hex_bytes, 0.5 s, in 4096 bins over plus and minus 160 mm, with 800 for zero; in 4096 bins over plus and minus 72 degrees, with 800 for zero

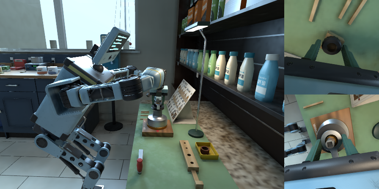R 108 359 1046, 1 96 28, 100 0 -6, 53. L 129 519 1357, 1 100 -1, -22 1 98, 57. Base. Camera 559, 0 28 96, 100 -1 0

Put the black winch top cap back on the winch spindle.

7F37FE83C8008008009B57FC7FF8177FE803800A49800800800
